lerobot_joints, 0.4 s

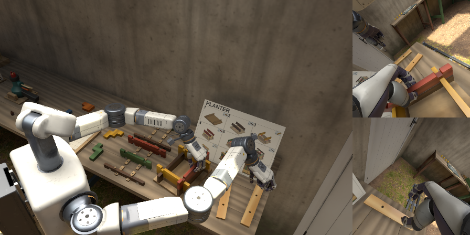R joints 89 27 -83 46 48 -90 84, 747 -362 996, 0 0 -100, 41 -91 0, 54, tips 15 12 124, 24 81 125, 6 81 125, -10 40 66, -22 39 59. L joints 81 8 -79 64 96 -61 -24, 602 -105 953, -6 -2 -100, -24 97 -1, 10, tips 14 -31 124, 24 -56 125, 6 -56 124, -10 -43 56, -22 -42 51. Torso joints 673. Base. Camera -14 -735 1994, 47 60 -64, 80 -60 2
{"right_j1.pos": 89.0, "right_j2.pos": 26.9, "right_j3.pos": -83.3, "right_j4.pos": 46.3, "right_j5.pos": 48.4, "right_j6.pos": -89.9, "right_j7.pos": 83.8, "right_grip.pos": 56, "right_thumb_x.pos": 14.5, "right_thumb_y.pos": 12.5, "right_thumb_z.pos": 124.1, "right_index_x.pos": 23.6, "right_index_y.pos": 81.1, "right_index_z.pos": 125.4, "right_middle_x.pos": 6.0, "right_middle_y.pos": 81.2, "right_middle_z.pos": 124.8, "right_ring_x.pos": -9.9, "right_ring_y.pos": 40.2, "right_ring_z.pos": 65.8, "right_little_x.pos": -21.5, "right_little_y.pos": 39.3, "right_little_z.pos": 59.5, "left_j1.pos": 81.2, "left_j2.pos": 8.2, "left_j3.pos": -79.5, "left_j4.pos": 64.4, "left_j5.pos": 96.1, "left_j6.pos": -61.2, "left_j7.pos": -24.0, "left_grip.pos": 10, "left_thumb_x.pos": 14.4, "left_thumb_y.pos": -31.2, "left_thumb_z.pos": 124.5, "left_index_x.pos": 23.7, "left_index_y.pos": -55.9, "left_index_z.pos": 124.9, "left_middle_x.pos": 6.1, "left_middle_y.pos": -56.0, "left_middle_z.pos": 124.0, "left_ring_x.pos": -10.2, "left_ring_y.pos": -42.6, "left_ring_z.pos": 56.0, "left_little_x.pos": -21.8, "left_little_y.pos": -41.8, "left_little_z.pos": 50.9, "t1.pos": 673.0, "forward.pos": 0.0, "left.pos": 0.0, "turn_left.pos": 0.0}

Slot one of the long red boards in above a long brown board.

{"right_j1.pos": 89.1, "right_j2.pos": 26.9, "right_j3.pos": -83.3, "right_j4.pos": 46.4, "right_j5.pos": 48.4, "right_j6.pos": -89.9, "right_j7.pos": 83.8, "right_grip.pos": 56, "right_thumb_x.pos": 14.7, "right_thumb_y.pos": 12.2, "right_thumb_z.pos": 124.1, "right_index_x.pos": 23.6, "right_index_y.pos": 81.3, "right_index_z.pos": 125.5, "right_middle_x.pos": 6.0, "right_middle_y.pos": 81.3, "right_middle_z.pos": 124.9, "right_ring_x.pos": -9.9, "right_ring_y.pos": 40.2, "right_ring_z.pos": 65.9, "right_little_x.pos": -21.0, "right_little_y.pos": 39.7, "right_little_z.pos": 58.8, "left_j1.pos": 82.5, "left_j2.pos": 8.8, "left_j3.pos": -79.0, "left_j4.pos": 65.3, "left_j5.pos": 96.7, "left_j6.pos": -62.3, "left_j7.pos": -23.2, "left_grip.pos": 29, "left_thumb_x.pos": 14.4, "left_thumb_y.pos": -25.3, "left_thumb_z.pos": 124.5, "left_index_x.pos": 23.8, "left_index_y.pos": -67.3, "left_index_z.pos": 125.4, "left_middle_x.pos": 5.7, "left_middle_y.pos": -66.8, "left_middle_z.pos": 125.0, "left_ring_x.pos": -10.2, "left_ring_y.pos": -42.1, "left_ring_z.pos": 59.5, "left_little_x.pos": -21.8, "left_little_y.pos": -40.3, "left_little_z.pos": 54.4, "t1.pos": 672.7, "forward.pos": 0.0, "left.pos": -0.1, "turn_left.pos": 0.0}
